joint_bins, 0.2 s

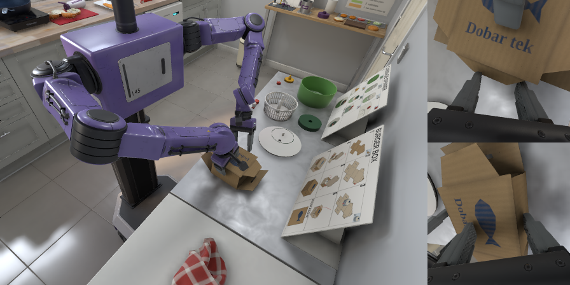R joints 99 15 62 97 93 47 58, 444 75 77, -1 41 -91, 4 -91 -41, 77. L joints 104 69 48 130 47 49 -21, 426 197 55, 33 -28 -90, -94 -22 -27, 55. Torso joints 826. Base. Camera 716 -426 747, -40 58 -71, 77 63 8

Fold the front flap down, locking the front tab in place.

128 128 128 128 128 128 128 208 129 126 126 127 127 126 119 149 128 128 128 128
